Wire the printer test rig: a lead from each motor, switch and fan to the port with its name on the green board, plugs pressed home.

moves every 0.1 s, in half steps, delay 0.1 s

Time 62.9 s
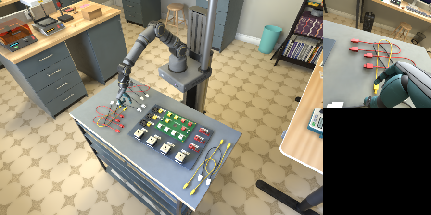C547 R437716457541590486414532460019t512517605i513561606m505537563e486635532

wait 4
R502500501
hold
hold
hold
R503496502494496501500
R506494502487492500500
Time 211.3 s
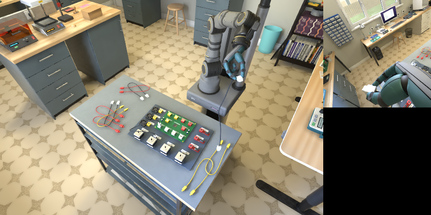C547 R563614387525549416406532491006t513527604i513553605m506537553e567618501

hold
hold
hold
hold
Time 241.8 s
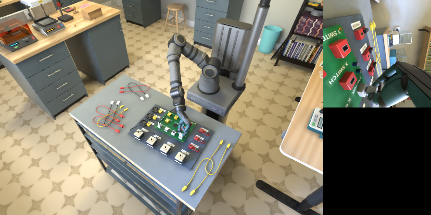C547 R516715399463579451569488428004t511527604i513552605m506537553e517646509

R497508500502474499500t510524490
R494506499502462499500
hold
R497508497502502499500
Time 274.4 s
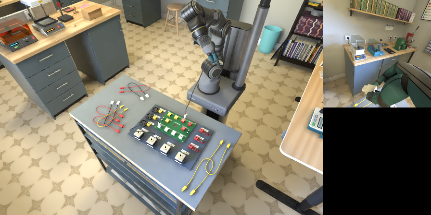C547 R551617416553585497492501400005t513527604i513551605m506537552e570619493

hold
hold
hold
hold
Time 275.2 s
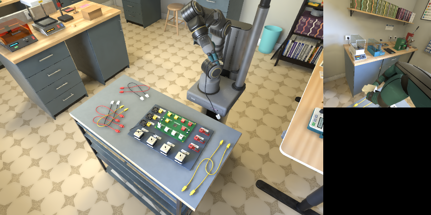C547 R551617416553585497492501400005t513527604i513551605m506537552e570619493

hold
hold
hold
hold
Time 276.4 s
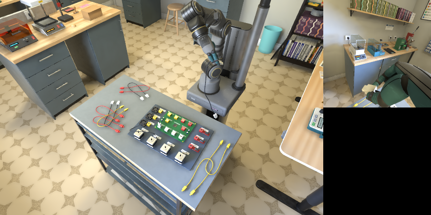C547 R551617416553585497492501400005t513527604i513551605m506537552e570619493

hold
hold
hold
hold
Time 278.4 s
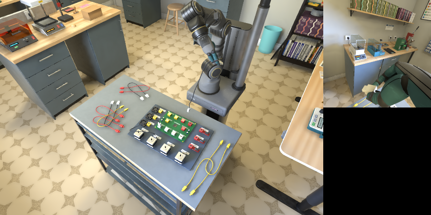C547 R551617416553585497492501400005t513527604i513551605m506537552e570619493

hold
hold
hold
hold
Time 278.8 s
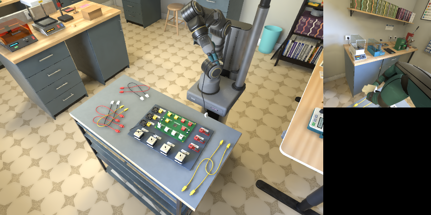C547 R551617416553585497492501400005t512527604i513551605m506537552e570619493

hold
hold
hold
hold
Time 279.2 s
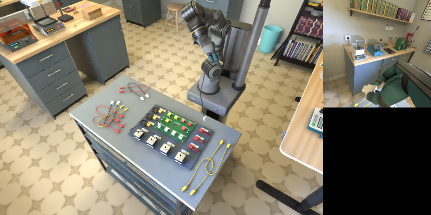C547 R551617416553585497492501400005t512527604i513551605m506537552e570619493

hold
hold
hold
hold
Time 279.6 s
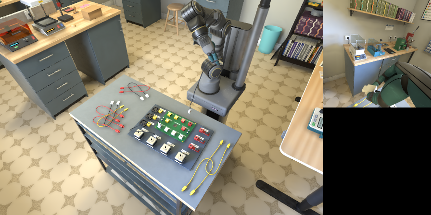C547 R551617416553585497492501400005t512527604i513551605m506537552e570619493

hold
hold
hold
hold
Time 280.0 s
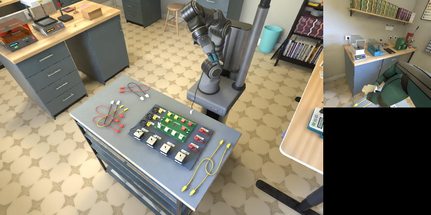C547 R551617416553585497492501400005t512527604i513551605m506537552e570619493

hold
hold
hold
hold
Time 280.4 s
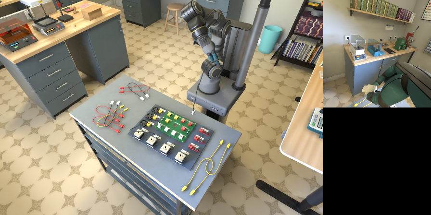C547 R551617416553585497492501400005t512527604i513551605m506537552e570619493

hold
hold
hold
hold
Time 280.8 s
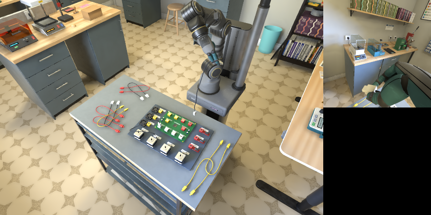C547 R551617416553585497492501400005t512527604i513551605m506537552e570619493

hold
hold
hold
hold
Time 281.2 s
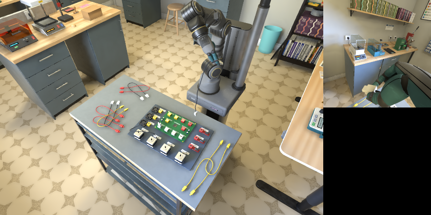C547 R551617416553585497492501400005t512527604i513551605m506537552e570619493

hold
hold
hold
hold
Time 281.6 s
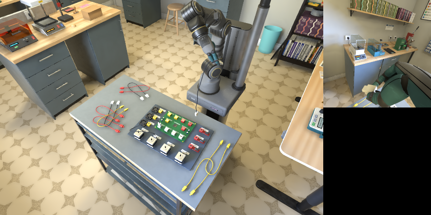C547 R551617416553585497492501400005t512527604i513551605m506537552e570619493

hold
hold
hold
hold
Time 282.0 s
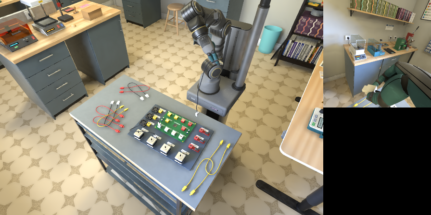C547 R551617416553585497492501400005t512527604i513551605m506537552e570619493

hold
hold
hold
hold
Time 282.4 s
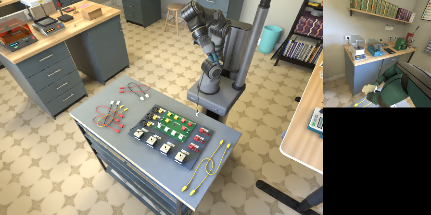C547 R551617416553585497492501400005t512527604i513551605m506537552e570619493

hold
hold
hold
hold
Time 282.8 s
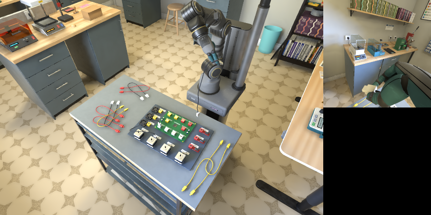C547 R551617416553585497492501400005t512527604i513551605m506537552e570619493

hold
Rt503519493
hold
hold
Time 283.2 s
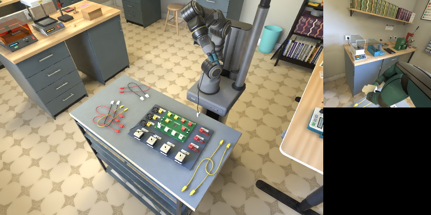C547 R551617416553585497492501400005t513527604i513551605m506537552e570619493

hold
hold
R490500510499506498500
R480502524495512497500
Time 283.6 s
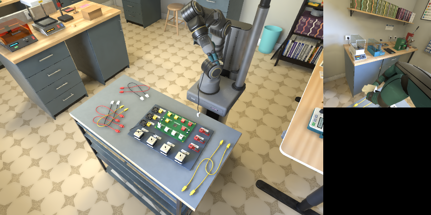C547 R551617416553585497492501400005t513527604i513551605m506537552e570619493

R466504543492520496500
R454506558491526495500
R447506568489530493500e551506512
R444506574488532494500
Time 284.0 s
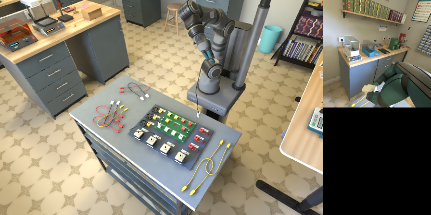C547 R546618422554583488482497402005t513527604i513551605m506537552e576619496

R444506574488532494500
R443506572488530494500
R444506571486530496500
R443508572487530497500
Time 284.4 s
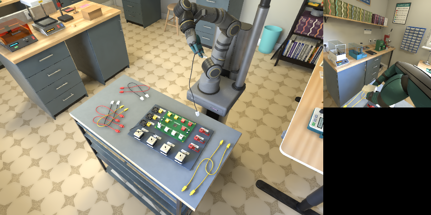C547 R535619436553579468461490409005t513527604i513551605m506537552e585621498

R447508571489532499500
R447508568489530499500
R457506555490524500500
R466504541492518499500
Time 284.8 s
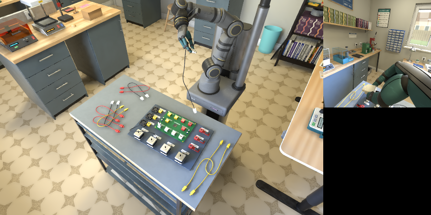C547 R527620446547575454446484417005t513527604i513551605m506537552e588621499

R482502522
hold
R496500501
hold
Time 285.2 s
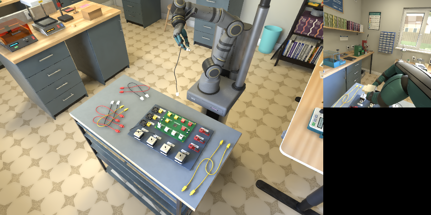C547 R523620452544573448439481423005t513527604i513551605m506537552e589622499

hold
hold
hold
hold
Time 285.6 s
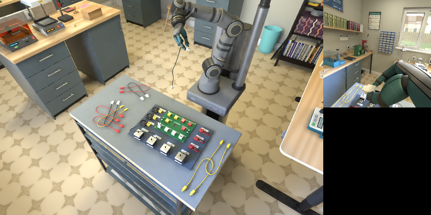C547 R523620452544573448440481423005t513527604i513551605m506537552e588622499

hold
hold
hold
hold
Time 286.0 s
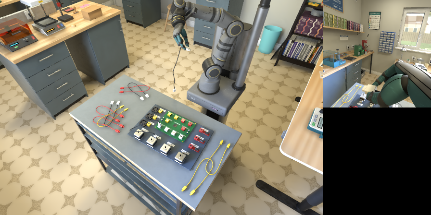C547 R523620452544573448440481423005t513527604i513551605m506537552e588622499

hold
hold
hold
hold
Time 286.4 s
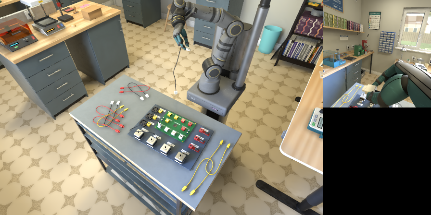C547 R523620452544573448440481423005t513527604i513551605m506537552e588622499

hold
hold
hold
hold
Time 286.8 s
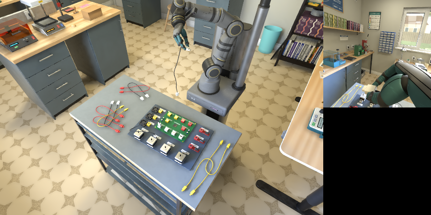C547 R523620452544573448440481423005t513527604i513551605m506537552e588622499

hold
hold
hold
hold
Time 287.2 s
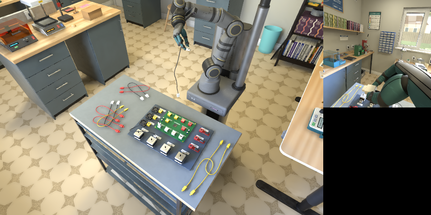C547 R523620452544573448440481423005t513527604i513551605m506537552e588622499

hold
hold
hold
hold
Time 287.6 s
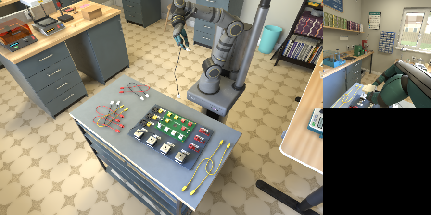C547 R523620452544573448440481423005t513527604i513551605m506537552e588622499

hold
hold
hold
hold
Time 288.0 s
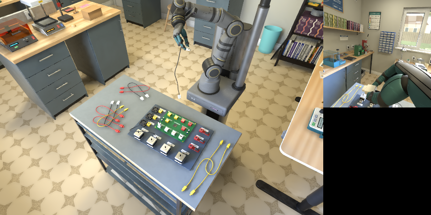C547 R523620452544573448440481423005t513527604i513551605m506537552e588622499

hold
hold
hold
hold
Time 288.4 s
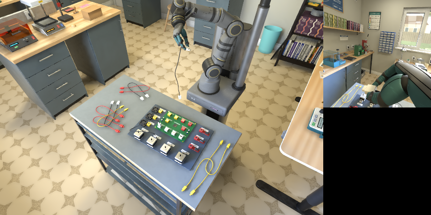C547 R523620452544573448440481423005t513527604i513551605m506537552e588622499

hold
hold
hold
hold
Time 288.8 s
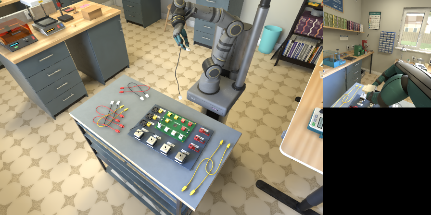C547 R523620452544573448440481423005t513527604i513551605m506537552e588622499

hold
hold
hold
hold
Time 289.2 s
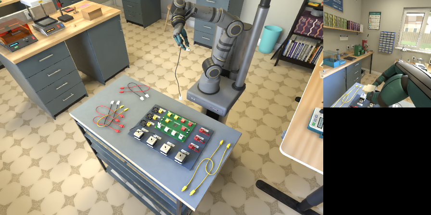C547 R523620452544573448440481423005t513527604i513551605m506537552e588622499

hold
hold
hold
hold
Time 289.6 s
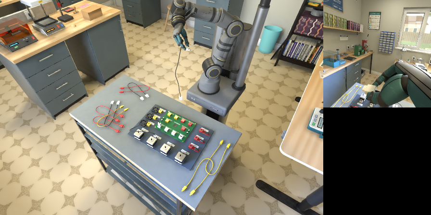C547 R523620452544573448440481423005t513527604i513551605m506537552e588622499

hold
hold
hold
hold
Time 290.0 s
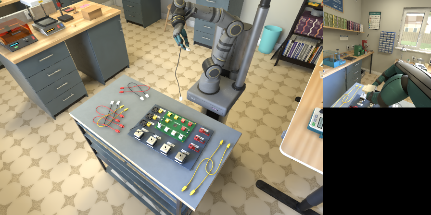C547 R523620452544573448440481423005t513527604i513551605m506537552e588622499

hold
R497502497
R496504495
R494510492
R491514489
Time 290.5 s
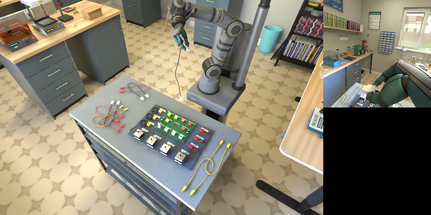C547 R522621451544573448440481423005t513527604i513551605m506537552e588622499

R489518486
R489518486e498498491
R489518486
R489518486
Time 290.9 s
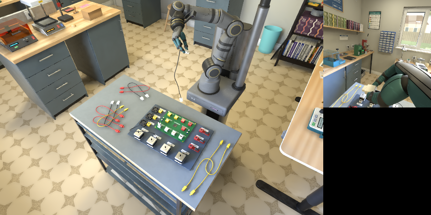C547 R521624449544573448440481423005t513527604i513551605m506537552e588621498

R489518486
R489518486t501519493i503480492
R489518486
R489518486
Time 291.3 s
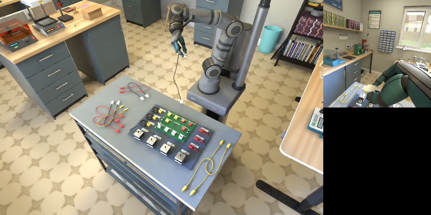C547 R520627447544573448440481423005t513527604i513551605m506537552e587621498

R489522486
R490526485
R493536485
R495544484
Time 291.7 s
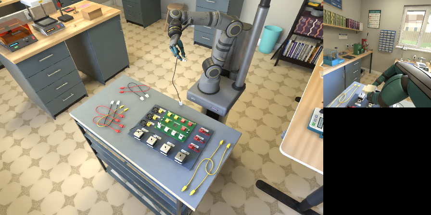C547 R518631444544573448440481423005t512527604i513551605m506537552e587621498

R496550483
R496554480
R497562474
R496568467
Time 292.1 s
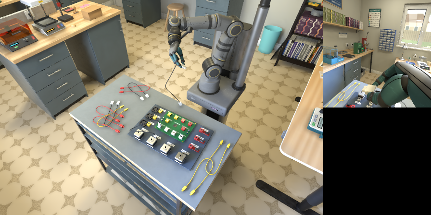C547 R517640441544573448440481423005t512527604i513552605m506537552e587621498

R496576460
R495578455
R496580447
R494576438
